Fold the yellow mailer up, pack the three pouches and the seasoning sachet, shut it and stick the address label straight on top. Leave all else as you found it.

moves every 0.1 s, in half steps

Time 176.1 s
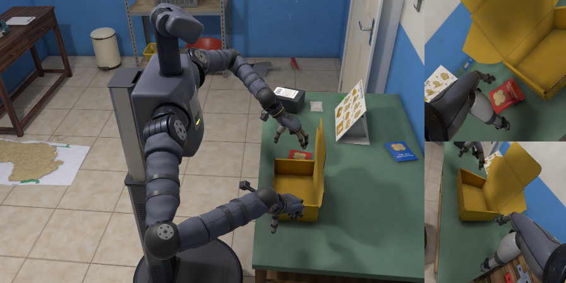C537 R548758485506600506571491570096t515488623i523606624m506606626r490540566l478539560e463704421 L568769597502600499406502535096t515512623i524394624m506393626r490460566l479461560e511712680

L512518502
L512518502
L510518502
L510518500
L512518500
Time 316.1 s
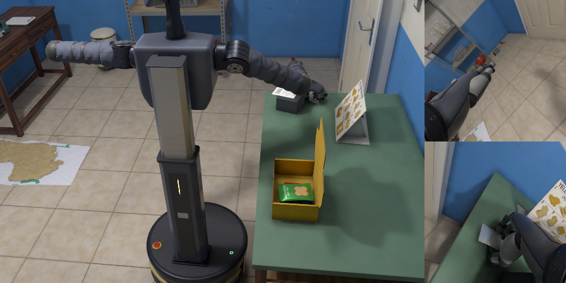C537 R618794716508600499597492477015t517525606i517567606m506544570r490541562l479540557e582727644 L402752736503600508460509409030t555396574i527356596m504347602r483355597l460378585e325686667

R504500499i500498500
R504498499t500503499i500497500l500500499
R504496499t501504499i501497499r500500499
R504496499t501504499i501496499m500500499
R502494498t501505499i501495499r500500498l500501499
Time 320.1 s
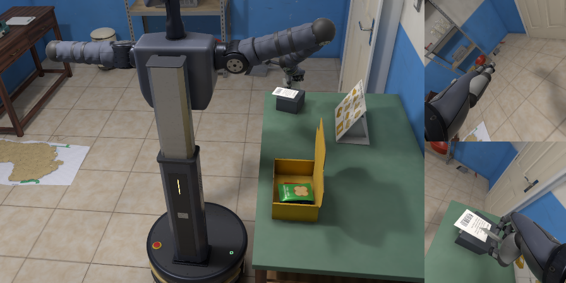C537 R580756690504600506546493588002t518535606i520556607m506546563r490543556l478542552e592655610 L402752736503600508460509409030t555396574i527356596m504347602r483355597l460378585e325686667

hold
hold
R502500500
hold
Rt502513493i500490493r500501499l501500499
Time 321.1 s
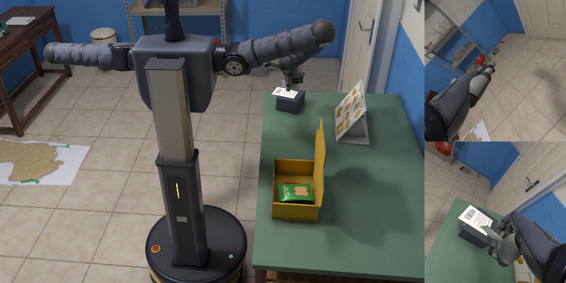C537 R579756683503600506546493589001t519535606i519556607m506546563r490543556l478542551e590655603 L401752729503600508460509409030t555396574i527356596m504347602r483355597l460378585e324686660

B461500501
B455500501
B450500500
B444500501
B439500501
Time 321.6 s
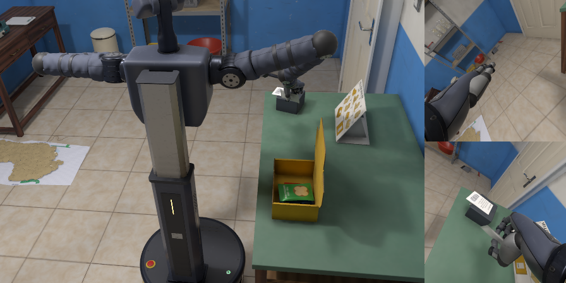C537 R575756658503600506545493589001t519535606i519556607m506546563r490543556l478542551e587655579 L397752704503600508460509409030t555396574i527356596m504347602r483355597l460378585e320686634

B436500501
B433500501
B431500501
B429500501
B428500501
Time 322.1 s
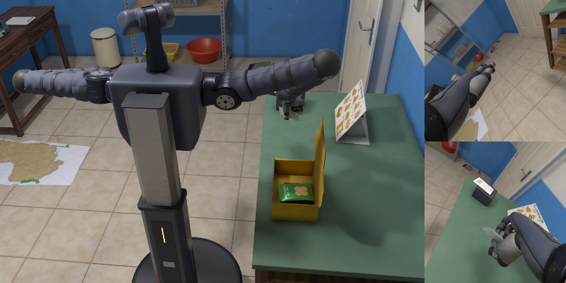C537 R569756622503600506545493589001t519535606i519556607m506546563r490543556l478542551e581655543 L391752668503600508461509408030t555396574i527356596m504347602r483355597l460378585e314686597

B428500501
B429500501
B431500501
B433500501
B436500500
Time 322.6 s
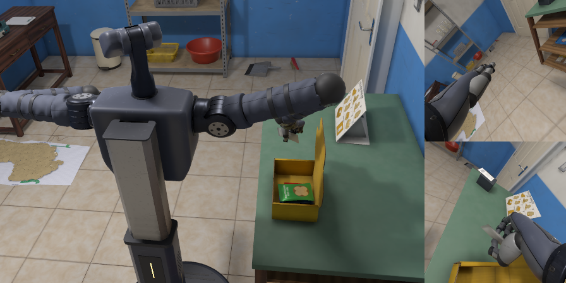C537 R563756584503600507545493589001t519535606i519556607m506546563r490543556l478542551e576655505 L385752629503600509461509408030t555396574i527356596m504347602r483355597l460378585e309686559

B440500500
B444500501
B449500501
B455500501
B462500500
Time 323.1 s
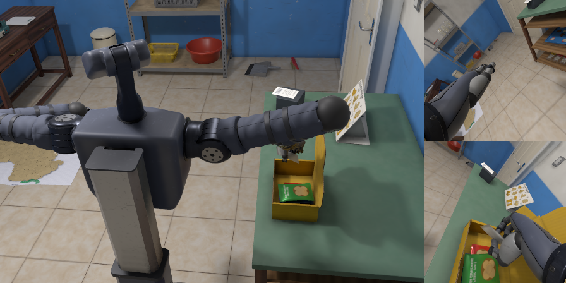C537 R559756555503600507545493589001t519535605i519556607m506546563r490543556l478542551e571655476 L381752600503600509461509408030t555396574i527356596m504347602r483355597l460378585e304686530

B468500500
Rt501512495 B475500500
B482500500
B489500500
hold
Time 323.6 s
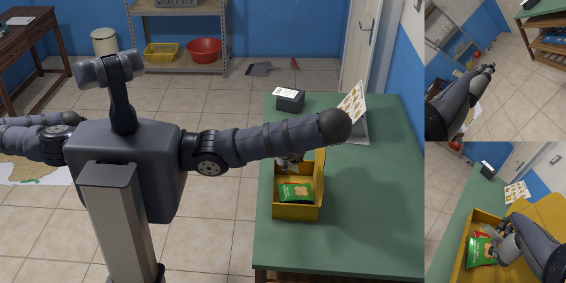C537 R557756543503600507544493589001t519535606i519556607m506546563r490543556l478542551e570655464 L379752587503600509461509408030t555396574i527356596m504347602r483355597l460378585e303686517

hold
hold
hold
hold
R509526498
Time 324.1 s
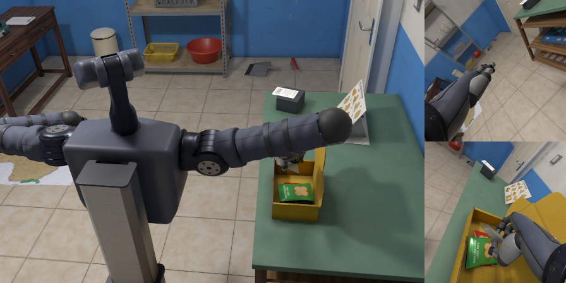C537 R557756543503600507544493589001t519535606i519556607m506546563r490543556l478542551e570655464 L379752588503600508461509408030t555396574i527356596m504347602r483355597l460378585e303686517

R518552502
R522564503500498500500
R522564503
R518564500
R516560499500498500500t501509496i502492495
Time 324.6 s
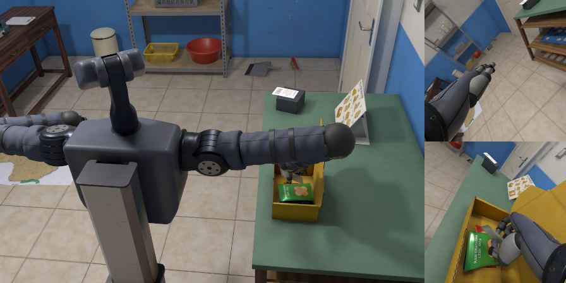C537 R563772544503600506544493590001t519535606i519556607m506546563r490543556l478542551e574669466 L379752588503600508461509408030t555396574i527356596m504347602r483355597l460378585e303686517

R510546500t500503499i500497499
R504532499t500499500i500501500
R500518500t500498500i499502500
R500510500t500497501i500504500
Rt500496501i499504500
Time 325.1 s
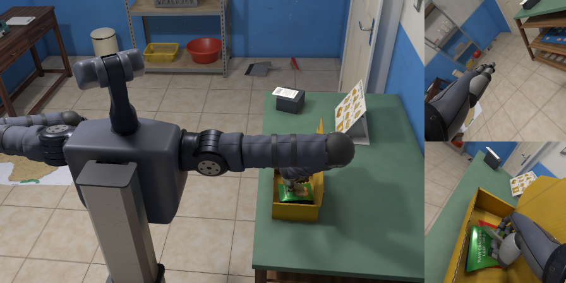C537 R564780544503600507543493590004t519532607i518558607m506546563r490543556l478542551e575676467 L379752588503600508461509408030t555396574i527356596m504347602r483355597l460378585e303686517

Rt499489500i499512500m500499505r500498504l500499504
R498502498t497486501i498517500m500498507r500499503l500499503
R497506493m500498507r500498507l501498505
R496508491t498494499m500500506r500499504l500500503
R496506491t500498499m500500504r500500504l500500503
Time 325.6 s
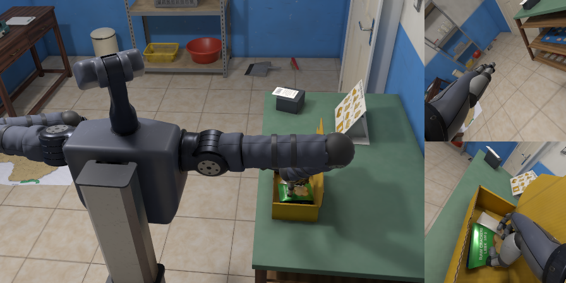C537 R564781542503600506543493590028t516517608i516576607m506543571r490541562l478540556e575676467 L379752588503600508461509408030t555396574i527356596m504347602r483355597l460378585e303686517

R495504493m500500503r500500502l500500502
R495504493r500500502
R495502493l500500501
R495502493r500500502l501500501
R496500491r500499501
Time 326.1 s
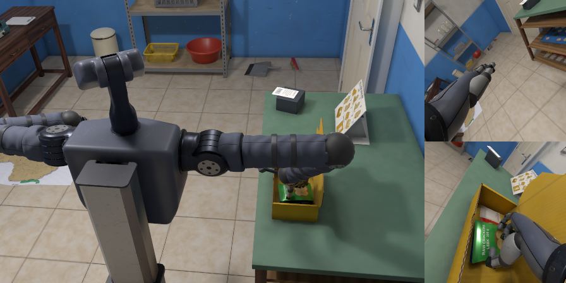C537 R562782540503600507543493590029t516517607i516577607m506543574r490541565l478540558e575676467 L379752588503600508461509408030t555396574i527356596m504347602r483355597l460378585e303686517

R496500489r500499501
R494498489l500499501
R495496487
R495492487
R494486489
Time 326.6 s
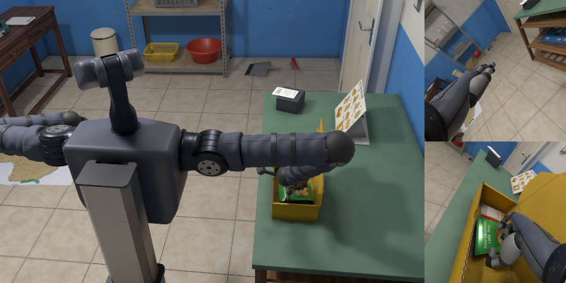C537 R561781537503600507543493590029t516517607i516577607m506543574r490540566l479539559e574673467 L379752588503600508461509408030t555396574i527356596m504347602r483355597l460378585e303686517

R497464493
R500440498
R500422500
R498418500
R498446500
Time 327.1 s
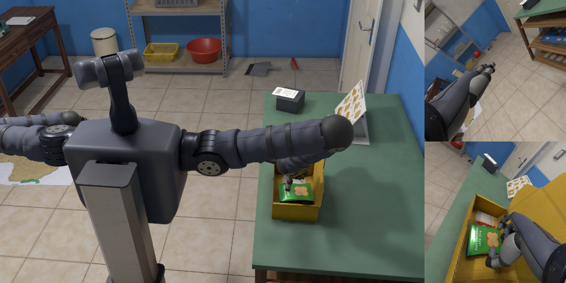C537 R561765536503600507543493590029t516517607i516577607m506543574r490540566l479539560e571658464 L379752588503600508461509408030t555396574i527356596m504347602r483355597l460378585e303686517

hold
hold
hold
hold
R481476512500484500500t499496503i499504504
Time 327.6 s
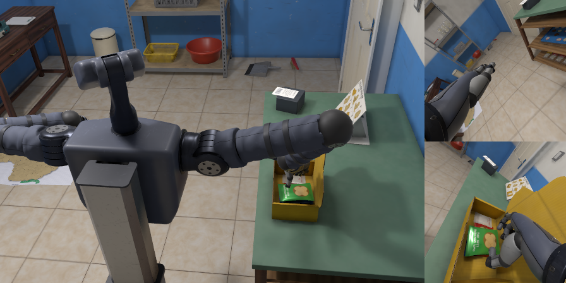C537 R561763536503600507543493590029t516517607i516577607m506543574r490540566l479539560e570655463 L379752588503600508461509408030t555396574i527356596m504347602r483355597l460378585e303686517

R462456525498468500500t499494507i499506508
R450460526496462499500i499506508e487460522
R442474525498462500500e492472527
R438484524498462502500t500498502e496484530
R434488523498462502500
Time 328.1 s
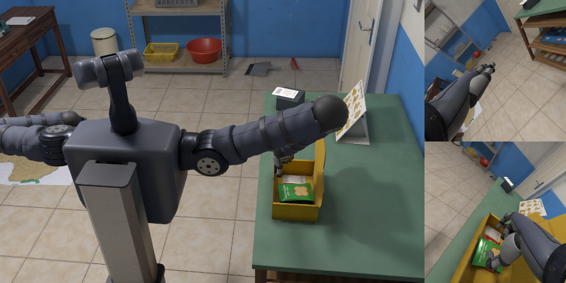C537 R547755543502600505511495599039t515510614i515584617m506543574r490540566l479539560e567647469 L379752588503600508461509408030t555396574i527356596m504347602r483355597l460378585e303686517

R432490523498464500500
R432490525498462500500
R430490524498462502500
R432490525498462502500
R432490525498462500500
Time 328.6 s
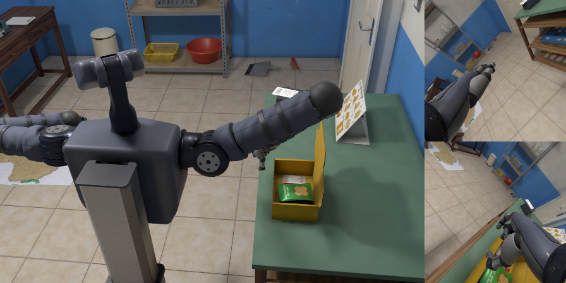C537 R528752549500600503476498597039t515509615i515584617m506543574r490540566l479539560e566645482 L379752588503600508461509408030t555396574i527356596m504347602r483355597l460378585e303686517

R432490525498464500500
R432488523496464501500
R436490521498464502500
R458494514500478502500
hold
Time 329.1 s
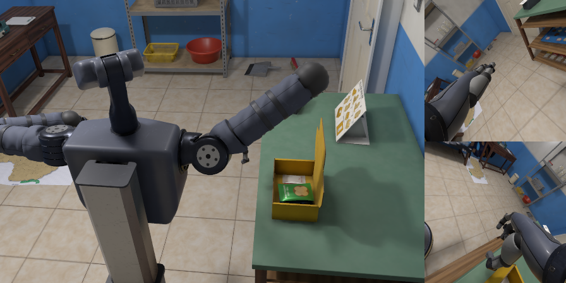C537 R511750555500600500447500585039t515509615i515584617m506543574r490540566l479539560e561640498 L379752588503600508461509408030t555396574i527356596m504347602r483355597l460378585e303686517

hold
hold
R502500500500500500500
hold
B502500500
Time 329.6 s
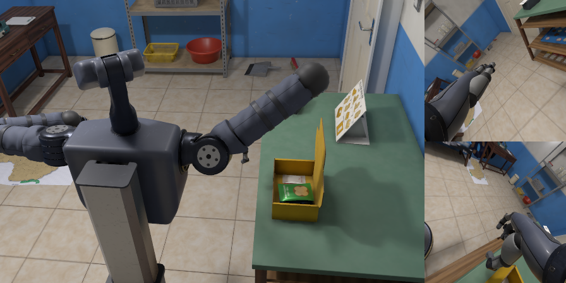C537 R512749555500600500447500585039t515509615i515584617m506543574r490540566l479539560e561640498 L379752588503600508461509408030t555396574i527356596m504347602r483355597l460378585e303686517

B509500500
B520500500
R501502504 B530500500
B540500500
B548500500
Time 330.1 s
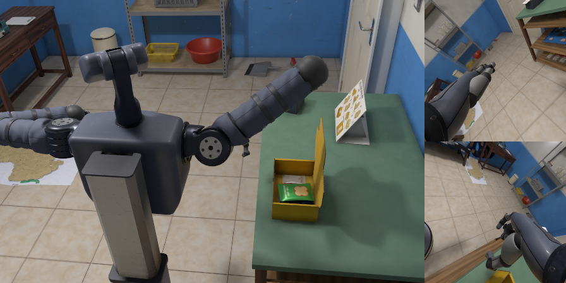C537 R513749566500600500447500585039t515509615i515584617m506543574r490540566l479539560e563640510 L380752600503600509461509408030t555396574i527356596m504347602r483355597l460378585e304686530

B555500500
B560500501
B565500501
B567500500
B568500500
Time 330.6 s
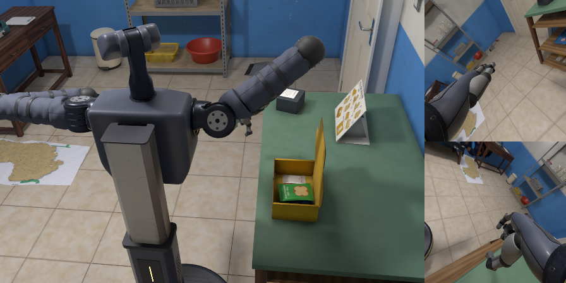C537 R518749600500600500447500585039t515509615i515584617m506543574r490540566l479539560e567640543 L385752633503600509461509408030t555396574i527356596m504347602r483355597l460378585e309686562

B567500501
B564500501
B559500500
B553500500
B546500500
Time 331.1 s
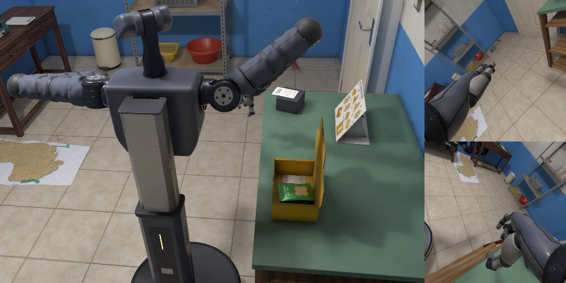C537 R522750633500600500447500585039t515509615i515584617m506543574r490540566l479539560e572640577 L390752666503600508462509408030t555396574i527356596m504347602r483355597l460378585e313686595

B538500500
B529500500
B518500500
B508500500
B501500497
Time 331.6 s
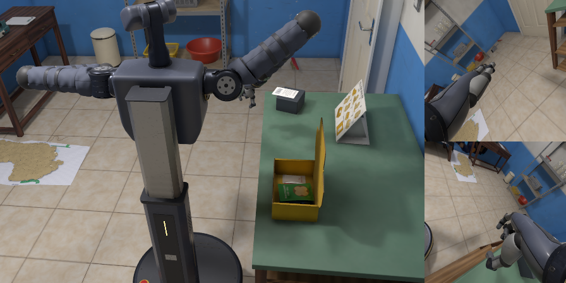C537 R524750647500600500447500585039t515509615i515584617m506543574r490540566l479539560e574640590 L391752680503600508462509408030t555396574i527356596m504347602r483355597l460378585e315686609

B499500491
B499500484
B500500477
R504502503 B500500470
L502500500 B500500463
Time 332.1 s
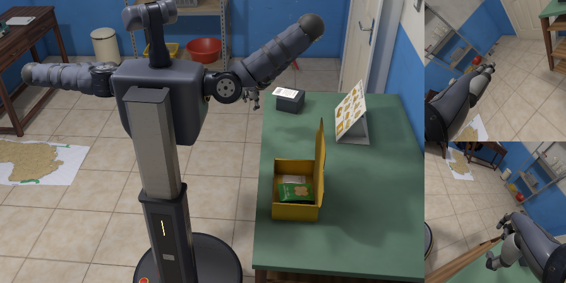C537 R530750641500600500453500588039t515509615i515584617m506543574r490540566l479539560e575640581 L399752683504600508455509411030t555396574i527356596m504347602r483355597l460378585e319686617

L502498498 B500500457
R501498496 B500500452
L502500500 B500500446
B500500441
B500500436
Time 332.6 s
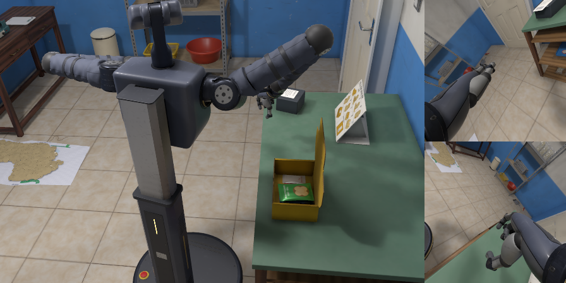C537 R544749624500600500470500596039t515509615i515584617m506543574r490540566l479539560e577640556 L424752690505600507439509421030t555396574i527356596m504347602r483355597l460378585e332686641

B500500432
B500500428
R500500498 B500500425
B500500422
B500500419
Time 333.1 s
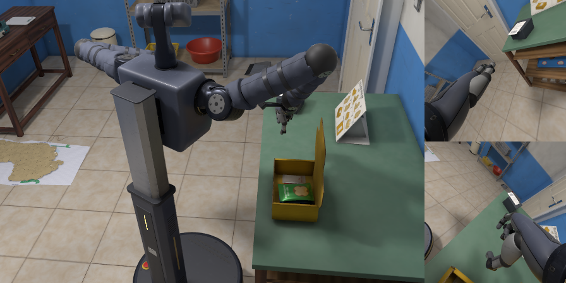C537 R558749595500600500498500600039t515509615i515584617m506543574r490540566l479539560e571640521 L460752691507600506420509441030t555396574i527356596m504347602r483355597l460378585e359686669

B500500417
B500500416
B500500415
B500500415
B500500416
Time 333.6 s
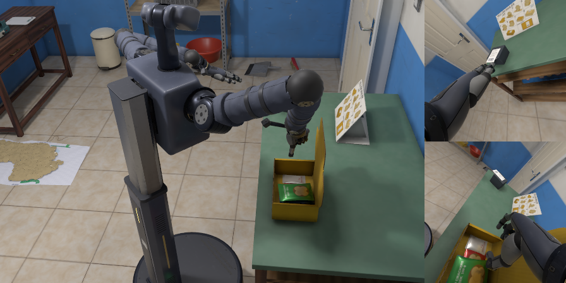C537 R563749559500600500529500596039t515509615i515584617m506543574r490540566l479539560e553640484 L501752681508600503405509469030t555396574i527356596m504347602r483355597l460378585e398686692

B500500417
B500500418
B500500421
B500500424
B500500427
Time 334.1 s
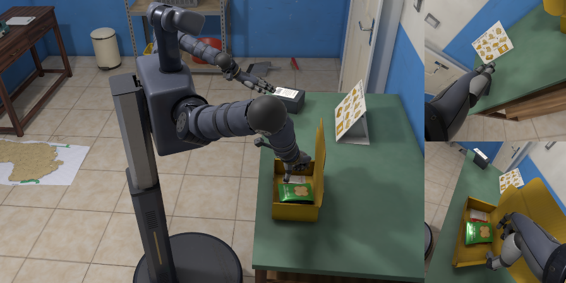C537 R558749524500600500556500583039t515509615i515584617m506543574r490540566l479539560e525640456 L535752659509600500400509498030t555396574i527356596m504347602r483355597l460378585e440686701

L500500500 B500500430
B500500435
B500500440
B500500446
R500500502 B500500451
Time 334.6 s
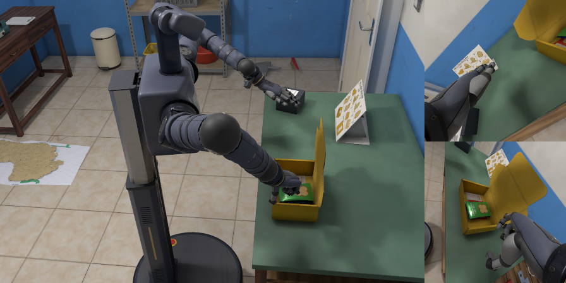C537 R546749499500600500574500567039t515509615i515584617m506543574r490540566l479539560e498640441 L556752635509600498403509522030t555396574i527356596m504347602r483355597l460378585e474686699

B500500457
L500500502 B500500462
B500500469
L498500502 B500500476
B500500483
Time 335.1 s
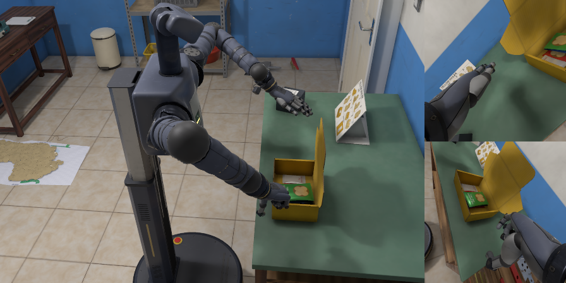C537 R537750486500600500583500556039t515509615i515584617m506543574r490540566l479539560e482640435 L565752620508600497407509535030t555396574i527356596m504347602r483355597l460378585e492686694

R502498502 L500500502 B500500489
L500500502
hold
hold
hold
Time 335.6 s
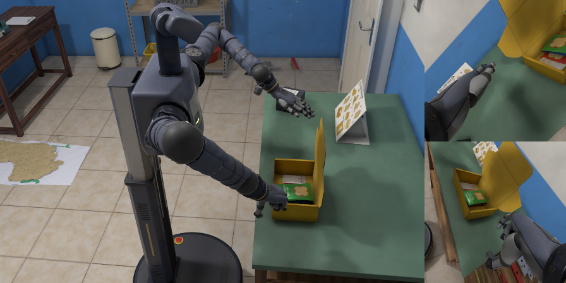C537 R536749485500600500584500555039t515509615i515584617m506543574r490540566l479539560e480640435 L566752618508600497407509537030t555396574i527356596m504347602r483355597l460378585e494686693

hold
Re493508494
Re488514487
Re487516485
Re485520485
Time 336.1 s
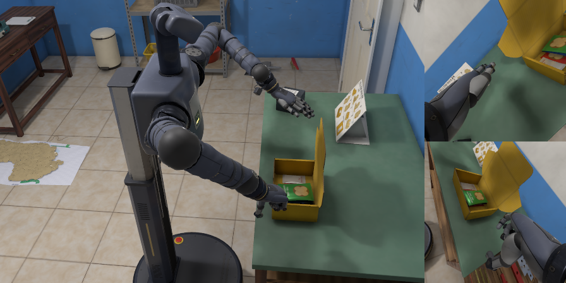C537 R536749485500600500584500555039t515509615i515584617m506543574r490540566l479539560e478642433 L566752619509600497407509537030t555396574i527356596m504347602r483355597l460378585e494686693

Re483522484
Re481526482
Re478530479
Re474536478
Re470544475
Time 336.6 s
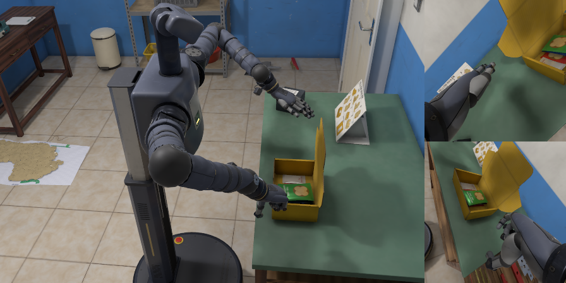C537 R536749485500600500584500554039t515509615i515584617m506543574r490540566l479539560e473650427 L566752619508600497407509537030t555396574i527356596m504347602r483355597l460378585e494686693

Re467556473
Re461568471
Re457578473
Re463582480
Re468576485
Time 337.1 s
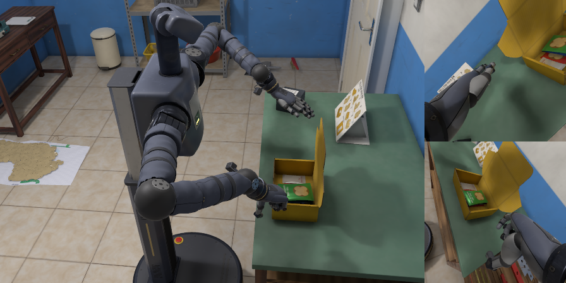C537 R536749485500600500584500555039t515509615i515584617m506543574r490540566l479539560e463669421 L566752618509600497407509537030t555396574i527356596m504347602r483355597l460378585e494686693

Re473562490
Re483546494
Re491532496
hold
Re494516499 Le500498500
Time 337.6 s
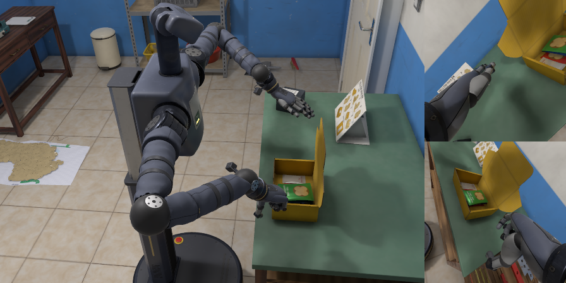C537 R536749485500600500584500555039t515509615i515584617m506543574r490540566l479539560e458680419 L566752618508600497407509537030t555396574i527356596m504347602r483355597l460378585e494686693

hold
hold
R500498500
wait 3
R500500498
R501498494500502500500
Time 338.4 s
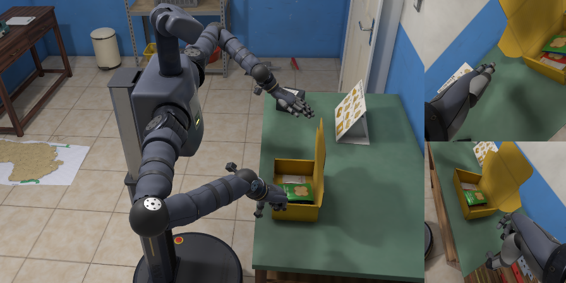C537 R535749485500600500584500555039t515509615i515584617m506543574r490540566l479539560e458682419 L566752618509600497407509537030t555396574i527356596m504347602r483355597l460378585e494686693

R502498488498502500500
R506496483496502499500
R506496479496504499500
R507494477496504501500
R505492475496504501500
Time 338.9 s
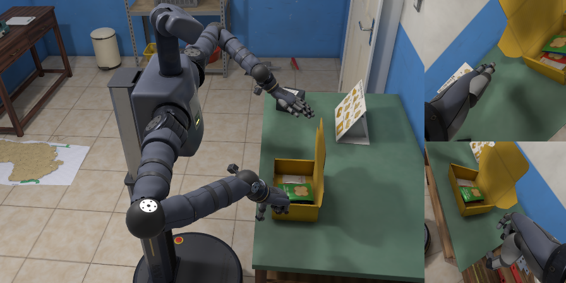C537 R537748480500600497585501552039t515509615i515584617m506543574r490540566l479539560e455683419 L566752618508600497407509537030t555396574i527356596m504347602r483355597l460378585e494686693

R506492471496506501500
R507492469
R508490469498504500500
R508490469498506502500
R508490471
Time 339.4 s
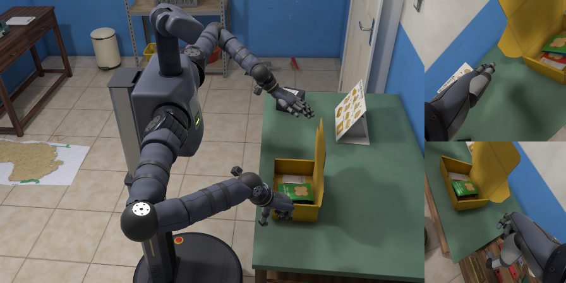C537 R539746472499600495588503548039t515509615i515584617m506543574r490540566l479539560e452685420 L566752618509600497407509537030t555396574i527356596m504347602r483355597l460378585e494686693

R507490475
R507490477500502500500
R508488481502500502500
R509488486504498503500
R512488492504496501500
